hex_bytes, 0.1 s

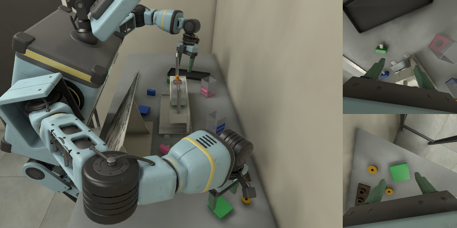R 151 624 414, 0 100 0, -80 0 -59, 78. L 63 564 1162, -17 97 -15, 65 0 -76, 78. Base. Camera 690, 0 60 80, 100 0 0

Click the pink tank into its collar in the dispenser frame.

8008008008008008004B88519017C180C8658304B3800800800
